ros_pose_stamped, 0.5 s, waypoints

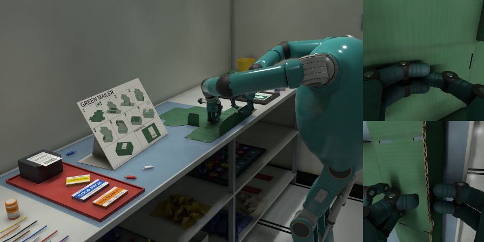R 462 -32 59, 39 1 -92, -92 0 -39, 16, tips 0 -14 124, 12 19 128, -12 20 128. L 564 4 8, 7 -46 -89, -2 -89 46, 0, tips 0 8 127, 12 -1 128, -12 1 126. Base. Camera -391 1674 709, 54 -77 -34, -82 -56 -4
right_pose: {position: {x: 0.4617, y: -0.0319, z: 0.0586}, orientation: {x: -0.694, y: 0.692, z: -0.138, w: 0.145}}
right_gripper: {position: 0.0160}
right_thumb: {thumb_x: 0.0000, thumb_y: -0.0138, thumb_z: 0.1239}
right_index: {index_x: 0.0115, index_y: 0.0191, index_z: 0.1276}
right_middle: {middle_x: -0.0115, middle_y: 0.0196, middle_z: 0.1278}
left_pose: {position: {x: 0.5637, y: 0.0035, z: 0.0083}, orientation: {x: 0.971, y: -0.004, z: 0.036, w: 0.236}}
left_gripper: {position: 0.0000}
left_thumb: {thumb_x: 0.0000, thumb_y: 0.0083, thumb_z: 0.1269}
left_index: {index_x: 0.0115, index_y: -0.0009, index_z: 0.1279}
left_middle: {middle_x: -0.0115, middle_y: 0.0006, middle_z: 0.1260}
base: {forward: 0.0000, left: 0.0000, turn_left: 0.000}

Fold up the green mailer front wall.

right_pose: {position: {x: 0.5149, y: -0.0496, z: 0.0412}, orientation: {x: -0.688, y: 0.690, z: -0.154, w: 0.163}}
right_gripper: {position: 0.0307}
right_thumb: {thumb_x: 0.0000, thumb_y: -0.0228, thumb_z: 0.1289}
right_index: {index_x: 0.0115, index_y: 0.0250, index_z: 0.1327}
right_middle: {middle_x: -0.0115, middle_y: 0.0241, middle_z: 0.1322}
left_pose: {position: {x: 0.5612, y: 0.0037, z: -0.0037}, orientation: {x: 0.970, y: -0.004, z: 0.032, w: 0.241}}
left_thumb: {thumb_x: 0.0000, thumb_y: 0.0095, thumb_z: 0.1284}
left_index: {index_x: 0.0115, index_y: -0.0031, index_z: 0.1295}
left_middle: {middle_x: -0.0115, middle_y: -0.0071, middle_z: 0.1299}
base: {forward: -0.0003, left: 0.0002, turn_left: 0.000}
